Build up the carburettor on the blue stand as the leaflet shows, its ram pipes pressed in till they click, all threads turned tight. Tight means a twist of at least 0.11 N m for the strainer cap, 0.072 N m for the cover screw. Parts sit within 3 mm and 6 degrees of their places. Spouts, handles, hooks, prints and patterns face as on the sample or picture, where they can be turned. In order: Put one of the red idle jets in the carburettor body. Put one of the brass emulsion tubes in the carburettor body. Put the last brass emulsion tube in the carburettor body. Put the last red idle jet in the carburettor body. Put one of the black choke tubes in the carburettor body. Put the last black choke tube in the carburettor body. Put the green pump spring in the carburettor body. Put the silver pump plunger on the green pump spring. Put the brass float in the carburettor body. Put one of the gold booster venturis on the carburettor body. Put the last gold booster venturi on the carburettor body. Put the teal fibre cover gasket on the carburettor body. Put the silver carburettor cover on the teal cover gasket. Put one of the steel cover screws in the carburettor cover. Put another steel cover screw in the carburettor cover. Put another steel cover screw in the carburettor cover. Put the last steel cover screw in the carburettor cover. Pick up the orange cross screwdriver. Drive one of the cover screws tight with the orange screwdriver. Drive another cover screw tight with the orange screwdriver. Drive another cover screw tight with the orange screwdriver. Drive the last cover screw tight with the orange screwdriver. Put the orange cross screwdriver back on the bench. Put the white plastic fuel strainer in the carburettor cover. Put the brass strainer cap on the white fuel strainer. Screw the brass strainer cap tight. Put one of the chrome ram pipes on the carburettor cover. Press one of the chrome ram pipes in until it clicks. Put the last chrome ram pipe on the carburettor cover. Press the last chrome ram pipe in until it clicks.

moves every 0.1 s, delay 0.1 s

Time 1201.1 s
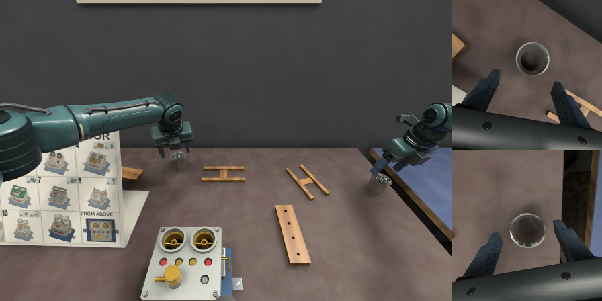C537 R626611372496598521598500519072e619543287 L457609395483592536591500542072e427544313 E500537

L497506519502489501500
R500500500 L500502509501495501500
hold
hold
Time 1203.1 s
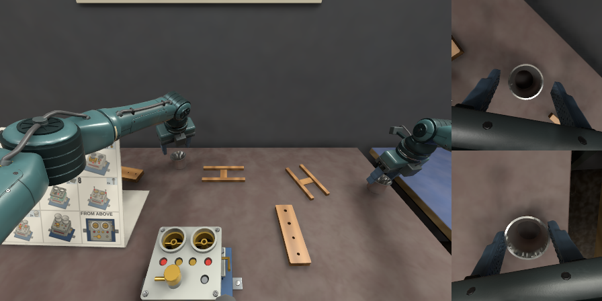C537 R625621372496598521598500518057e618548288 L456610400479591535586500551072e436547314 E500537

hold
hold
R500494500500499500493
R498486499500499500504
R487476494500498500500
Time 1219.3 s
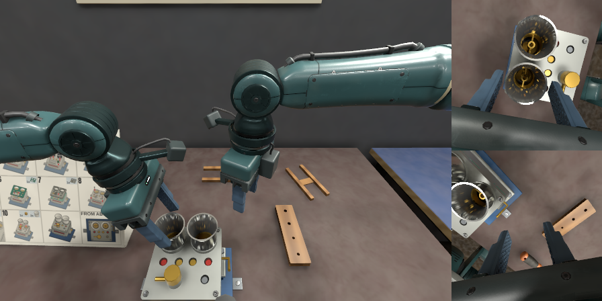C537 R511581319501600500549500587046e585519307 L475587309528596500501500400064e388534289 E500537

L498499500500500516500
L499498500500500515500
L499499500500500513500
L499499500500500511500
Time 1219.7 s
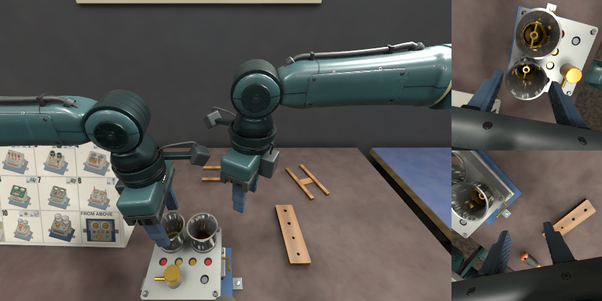C537 R511581319501600500549500587046e585519307 L475587309506600500501500400064e398527297 E500537

L499499500500500507500
hold
hold
L500500500500500499479
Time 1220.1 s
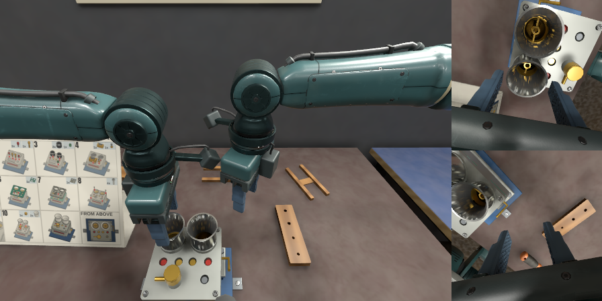C537 R511581319501600500549500587046e585519307 L475586309499600500501500400064e401526299 E500537

hold
hold
hold
L500501500
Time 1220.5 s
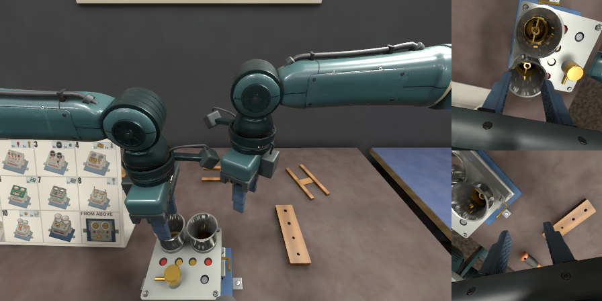C537 R511581319501600500549500587046e585519307 L475586309500600500501500400043e400526298 E500537

L500503500
L500505500
L500506500
L500508500
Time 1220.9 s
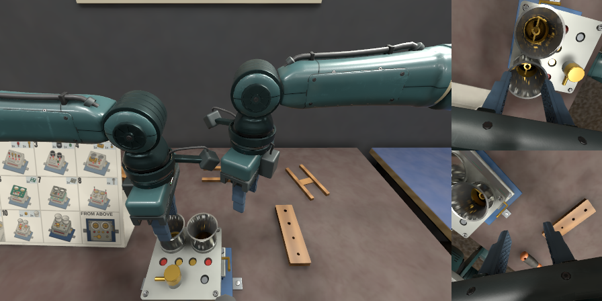C537 R511581319500600500549500587046e585519307 L475587310500600500501500400043e400527299 E500537

L500511500
R500501501 L500514500
L500517500
L500520500
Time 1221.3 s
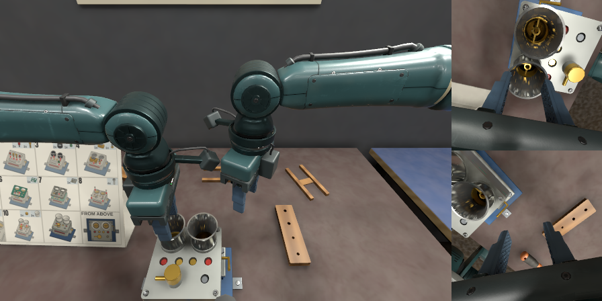C537 R511581320501600500549500587046e585519307 L475588310500600501501501400043e400527299 E500537

L500522500
L500523500
hold
L500521500
L500515500
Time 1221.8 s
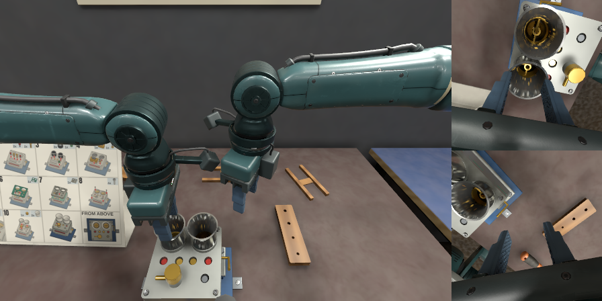C537 R511581320501600500549500587046e585519308 L475588310500600501502501400043e400527300 E500537

L500508500
L500502500e502497500
L500497500
L500496500
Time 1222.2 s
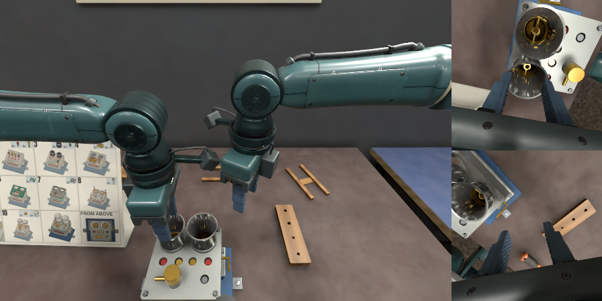C537 R511581319500600500549500587046e585519307 L475587309500600500501500400043e401526299 E500537

hold
hold
hold
L497493500
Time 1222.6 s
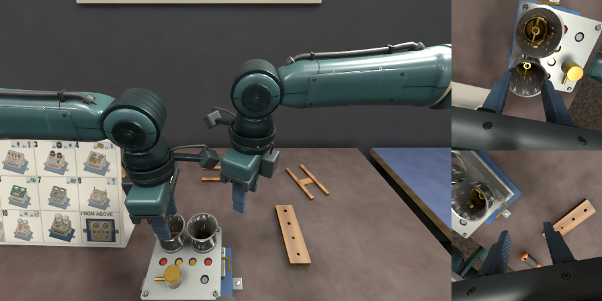C537 R511581319500600500549500587046e585519307 L475586309500600500501500400043e400526298 E500537

L492487501
L475485503
R499500501 L457487505500500500503
R495500507 L445493505
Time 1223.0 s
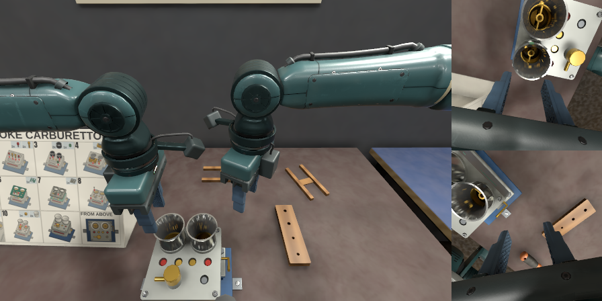C537 R511581320500600500549500587046e585519307 L464580311501600500501500400046e391526291 E500537

R490500516 L443500504e461511457
R484501528 L456503503
R480501537 L472502503
R482501532 L488501502
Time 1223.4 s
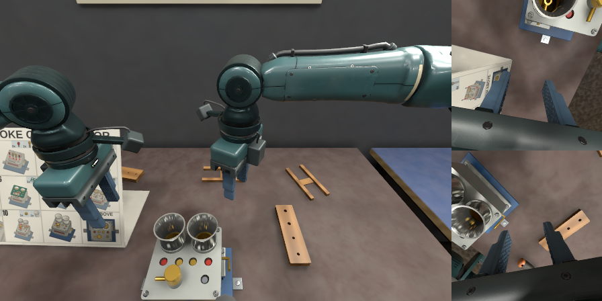C537 R505581331501600500549500587046e577521310 L445581312501600500501500400046e379530276 E500537

R488500521e483501504
R495500510e493499501 L500500500
R498500503e498499500
hold
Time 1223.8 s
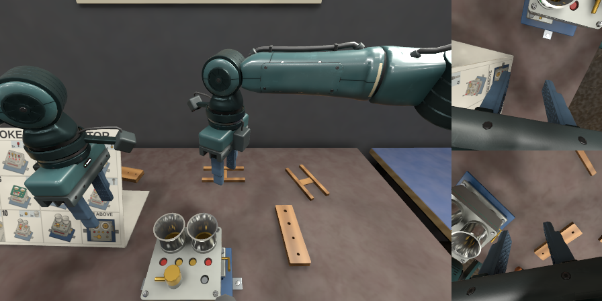C537 R501581337501600500549500587046e572522311 L444581312500600500501500400046e378530275 E500537

hold
hold
hold
hold
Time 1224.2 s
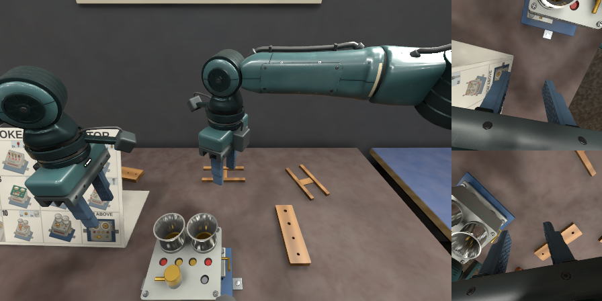C537 R501581336501600500549500587046e572521311 L444581312500600500501500400046e378530275 E500537

hold
hold
hold
hold
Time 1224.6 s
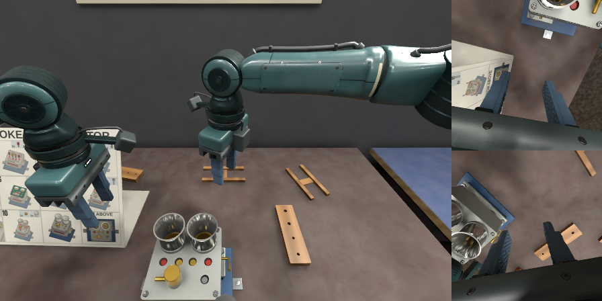C537 R501581336500600500549500587046e572521311 L444581312500600500501500400046e378530275 E500537

done
